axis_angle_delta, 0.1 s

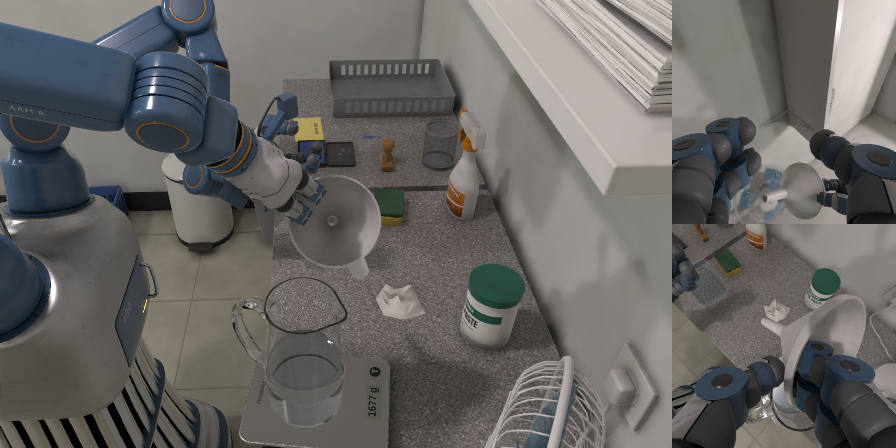R 502 -190 367, 51 37 -78, 64 -76 5, 1, tips 0 -10 115, 15 13 119, -15 13 119. L 503 47 300, 79 -33 52, -57 -7 82, 40, tips 0 32 116, 15 -31 118, -15 -30 118. Camera 523 -755 782, 4 77 -63, 100 -5 0

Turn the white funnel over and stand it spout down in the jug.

right position: -0.8 -0.6 0.3; rotation: -0.99 -0.12 0.12 8.9; gripper: 0.1; thumb: 0.0 0.6 -0.3; index: 0.2 -1.2 -0.7; middle: -0.1 -1.1 -0.6
left position: 0.0 0.0 0.0; gripper: 4.0; thumb: 0.0 0.1 0.0; index: 0.0 0.0 0.0; middle: 0.0 0.0 0.0
